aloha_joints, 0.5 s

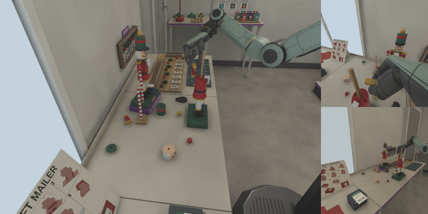R joints 44 40 69 50 -104 -26, 624 -264 302, -12 56 -82, 98 18 -2, 5, tips 19 39 148, 21 73 150, 8 53 76, -13 52 67. Torso joints 776. Base. Camera 581 654 739, 19 -77 -61, -98 -21 -3
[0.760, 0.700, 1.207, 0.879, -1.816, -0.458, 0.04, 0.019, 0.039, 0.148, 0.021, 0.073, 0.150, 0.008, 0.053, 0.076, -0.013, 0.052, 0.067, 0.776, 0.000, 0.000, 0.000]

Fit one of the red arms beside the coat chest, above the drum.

[0.870, 0.685, 1.069, 1.004, -1.795, -0.398, 0.00, 0.021, 0.054, 0.144, 0.023, 0.059, 0.146, 0.008, 0.053, 0.076, -0.013, 0.052, 0.067, 0.776, 0.000, 0.000, 0.000]
